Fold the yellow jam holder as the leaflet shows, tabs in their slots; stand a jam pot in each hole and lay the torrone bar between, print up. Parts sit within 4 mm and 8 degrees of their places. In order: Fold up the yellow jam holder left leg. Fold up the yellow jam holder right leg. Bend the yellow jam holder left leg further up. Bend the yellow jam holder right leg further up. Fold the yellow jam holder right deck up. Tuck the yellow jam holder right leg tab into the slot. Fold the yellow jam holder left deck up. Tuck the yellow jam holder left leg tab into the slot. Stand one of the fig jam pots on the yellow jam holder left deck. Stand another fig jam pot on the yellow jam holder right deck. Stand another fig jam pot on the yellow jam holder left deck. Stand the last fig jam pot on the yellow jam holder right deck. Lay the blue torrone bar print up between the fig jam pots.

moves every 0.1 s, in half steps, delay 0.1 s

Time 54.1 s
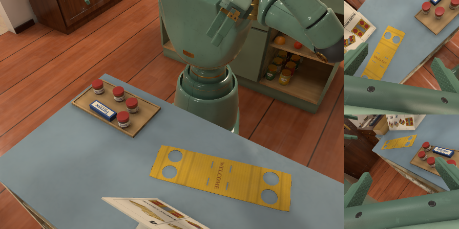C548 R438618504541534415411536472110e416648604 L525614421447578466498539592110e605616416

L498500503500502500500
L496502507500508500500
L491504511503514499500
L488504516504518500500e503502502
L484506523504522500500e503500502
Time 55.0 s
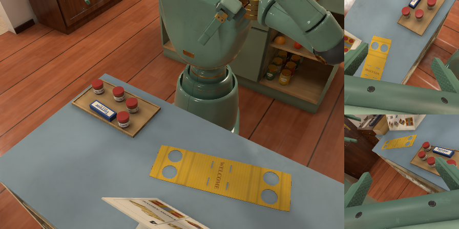C548 R438618504541534415411536472110e416648604 L519616429439578488524533591110e605618415

L472494553517542515500e503512502
L471486558521542520500e503512502
L471474562524542526500e503514502
L473462563529540532500e507516504
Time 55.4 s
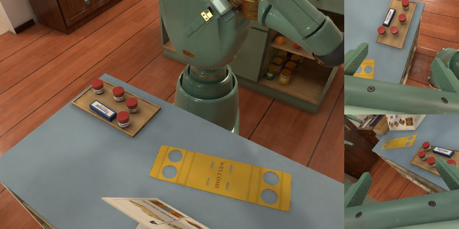C548 R438618504541534415411536472110e416648604 L512613443430568523551525583110e605621416

L475448560533538537500e507516504
L476434551539532540500e505514503
L477420537544524546500e504516505
L480408518549514549500e507518507
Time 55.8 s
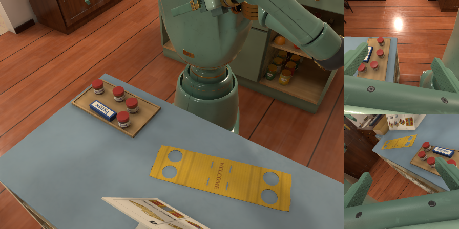C548 R438618504541534415411536472110e416648604 L506600454424535555563519575110e606624416

L483400494552506549500e504518505
L482398465556496546500e504518505
L479402435560484544500e506518506
L481414406563474539500e507518507
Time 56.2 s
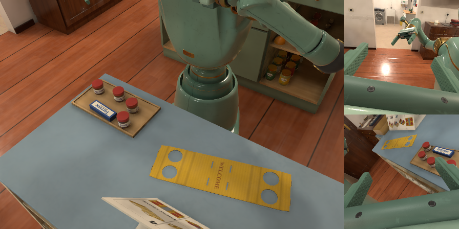C548 R438618504541534415411536472110e416648604 L502581450420491559558510581110e607627417

L481436375565464531500e507518507
L479464351567456520500e507518507
L480494328566448510500e506518506
L487526316561440500500
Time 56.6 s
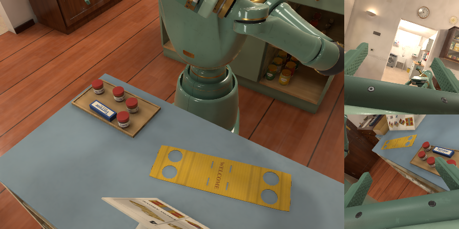C548 R438618504541534415411536472110e416648604 L498570421413455521534477591110e608630418

L496558309555434487500e504512505
L509582318547434477500e502506504
L522602330542436467500e503504502
L536618351540440459500e502504501
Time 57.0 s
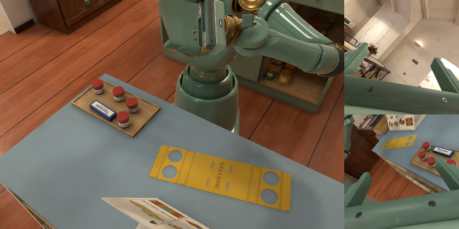C548 R438618504541534415411536472110e416648604 L497584382412468464487443581110e609632419

L546628376538446453500e502502501
L556634401537454448500e502500501
L563638424536464445500e502500501
L568636448537472443500e500502500
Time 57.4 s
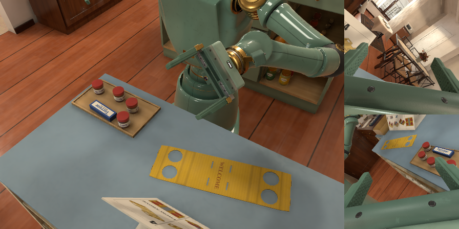C548 R438618504540534415411536472110e416648604 L508611357429511431440439552110e610632420

L569626468535478444500
L571616485534484446500e500500500
L569602498532492449500e496506500
L565592509530498451500e498502499
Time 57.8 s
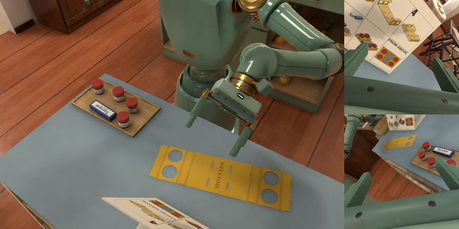C548 R438618504541534415411536472110e416648604 L523638351452553431413459529110e610632420

L561578516527500456500e498500499
L557564519526502462500e498502499
L551552520524504465500e498502499
L544544520521506470500e497500498
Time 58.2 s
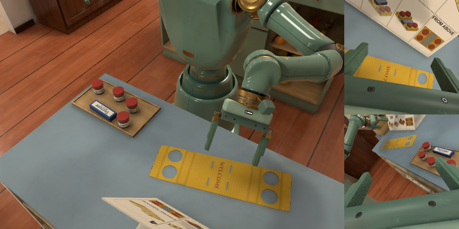C548 R438618504541534415411536472110e416648604 L535654354472578444404483524110e610632420

L538534519519508474500e498500499
L532526517515506479500e498502499
L524518515512506484500
L515512509509504489500
